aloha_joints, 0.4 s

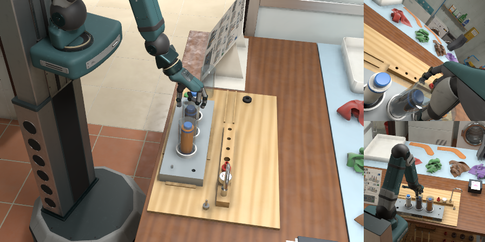R joints -1 24 138 -19 0, 490 26 181, 0 0 -100, 100 2 0, 37, tips 2 12 125, 29 83 126, 6 44 70. Torso joints 776. Base. Camera 922 -1009 1096, -31 68 -66, 90 43 3
[-0.026, 0.417, 2.412, -0.335, 0.003, 0.38, 0.002, 0.012, 0.125, 0.029, 0.083, 0.126, 0.006, 0.044, 0.070, 0.776, 0.000, 0.000, 0.000]

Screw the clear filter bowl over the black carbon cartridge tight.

[-0.026, 0.417, 2.412, -0.335, 0.003, 0.08, 0.002, 0.037, 0.124, 0.030, 0.059, 0.123, 0.006, 0.044, 0.069, 0.776, 0.000, 0.000, 0.000]
